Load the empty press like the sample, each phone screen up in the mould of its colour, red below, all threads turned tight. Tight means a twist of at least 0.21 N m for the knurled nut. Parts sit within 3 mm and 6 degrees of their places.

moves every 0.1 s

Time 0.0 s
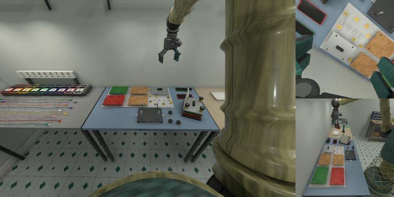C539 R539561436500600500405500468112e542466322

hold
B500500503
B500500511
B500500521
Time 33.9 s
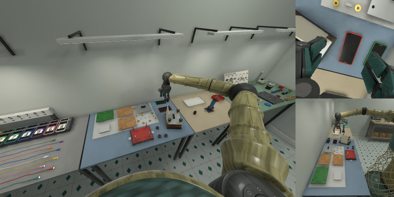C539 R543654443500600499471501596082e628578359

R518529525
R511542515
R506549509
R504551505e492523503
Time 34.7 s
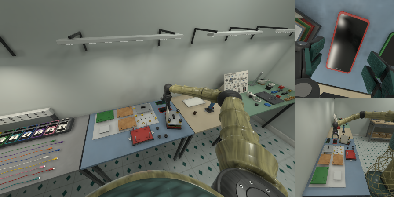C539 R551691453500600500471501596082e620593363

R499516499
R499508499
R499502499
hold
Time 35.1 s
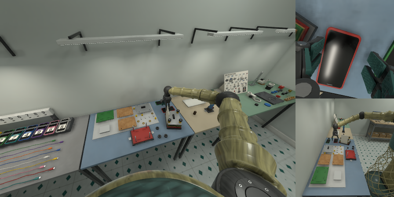C539 R551696453500600500471500596082e619595363

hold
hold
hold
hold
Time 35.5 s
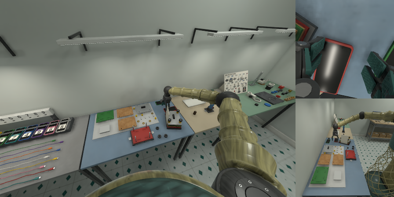C539 R551696453500600500471500596082e619595363

R499498500
hold
hold
hold
R504498499
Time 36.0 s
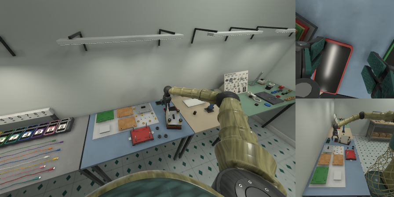C539 R551695453500600500471500596082e619595363

R510496499
R518497499
R522499499
R523501499
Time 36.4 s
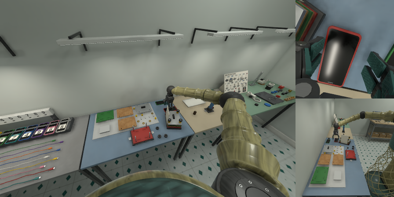C539 R559694453500600500471500596082e623594361

R521501499
R516501499
R511501499
R505501499
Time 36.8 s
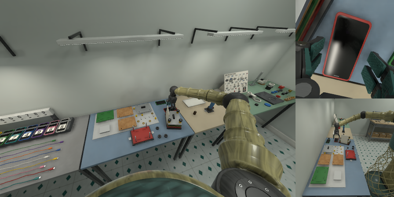C539 R566695453500600500471500596082e627593358

hold
hold
R499506500e498506501
R499513500e497510501
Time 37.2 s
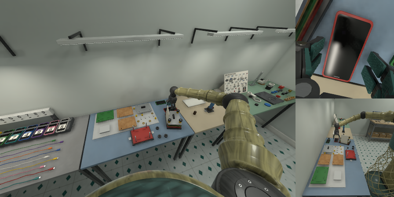C539 R566697453500600500471500596082e627594359

R500516499
R500512499
R500506499
R499501500500500500500
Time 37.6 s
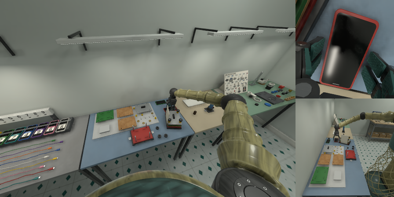C539 R566701452500600500471500596082e626596359

hold
R499499500500500500485
R500499499
R500499499
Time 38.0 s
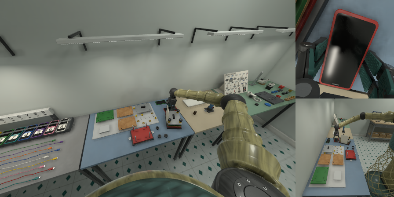C539 R566701452500600500471500596072e625596359

hold
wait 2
R499490500500500500490
R499480500
R500469500
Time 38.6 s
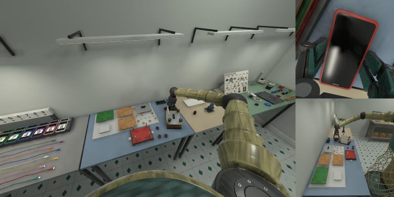C539 R566697452500600500471500596072e626595358

R500461498
R497452498
R495447496
R492446492e510483494
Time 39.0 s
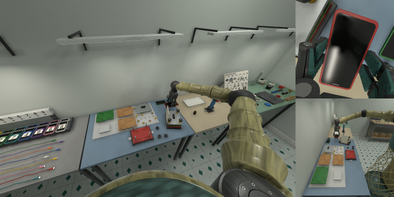C539 R565678452500600500471500596072e631586356

R488447488e510486493
R483450482
R477456477
R470468470
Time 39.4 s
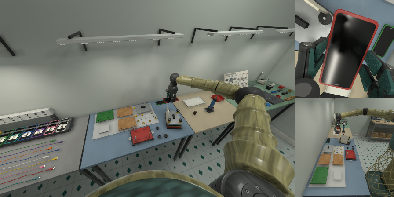C539 R558657444500600500471500596072e635580353

R465480465
R462491462
R460497460
R459500459
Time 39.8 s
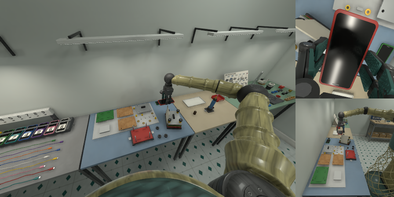C539 R542651428501600500471500596072e635577353

R459500460
R461503460
R461506460
R461511461
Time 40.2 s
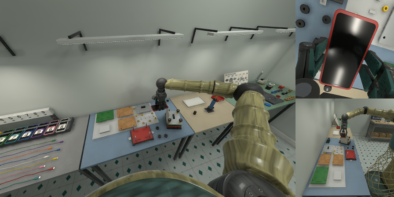C539 R525653410501600500471500596072e631576357

R462516462
R462518462e482518512
R463518462e482521512
R464518462
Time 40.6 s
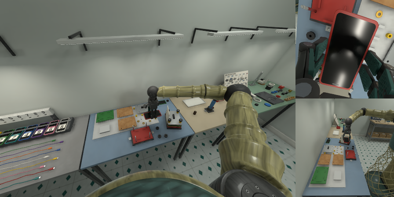C539 R509661393501600500471500596072e623582362

R464517464
R464516464
R467515466e474513513
R473512472
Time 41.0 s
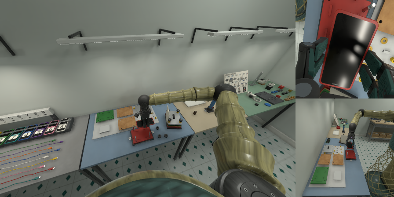C539 R494668378501600500471500596072e611587369

R479510478
R485510485
R491511491
R497517496
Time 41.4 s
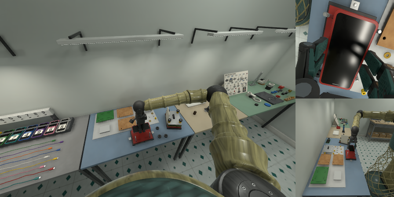C539 R487674371501600500471500596072e604590372

R500524499
R500529500e498517499
R500530500
R500526499
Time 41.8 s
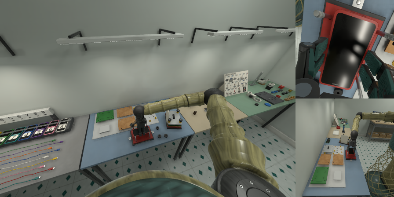C539 R487686370501600500471501596072e603596372

R499517500
R500508499
R500501499
R500499500
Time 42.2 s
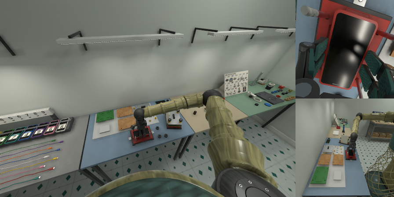C539 R487691370501600500471500596072e602598372

hold
hold
R500503500
R500508500
R500509500
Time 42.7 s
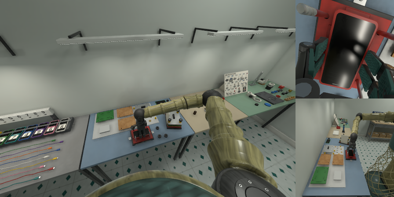C539 R487693371501600500471500596072e601599372

R500507500
R500504500
hold
hold
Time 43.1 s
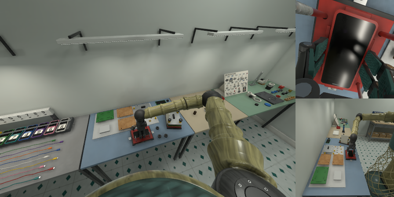C539 R487695371500600500471500596072e602600372

R500499500500500500500
hold
hold
hold
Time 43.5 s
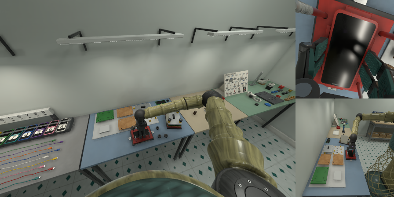C539 R487694371500600499471500596072e602599371

R499500500500500500510
R499500500500500500509
hold
hold
